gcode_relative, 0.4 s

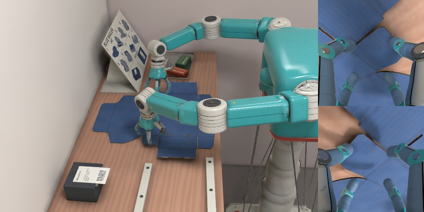R 586 -186 926, 0 23 -97, 0 97 23, 65, tips 0 -41 124, 37 0 123, 0 37 123, -37 0 123. L 589 120 925, 0 -24 -97, 0 97 -24, 66, tips 0 42 124, 37 0 123, 0 -37 123, -37 0 123. Base. Camera 411 1330 1928, 9 -81 -58, -100 -8 -4

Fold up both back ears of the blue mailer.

T1 G91 G1 X0.1 Y12.8 Z34.4 A6.5 B0.0 C-0.4 S45.0
T1 M100 (thumb) 0.0 2.4 -1.1
T2 G91 G1 X-0.4 Y-12.2 Z34.7 A-6.5 B0.0 C0.1 S45.0
T2 M100 (thumb) 0.0 -3.9 -1.8
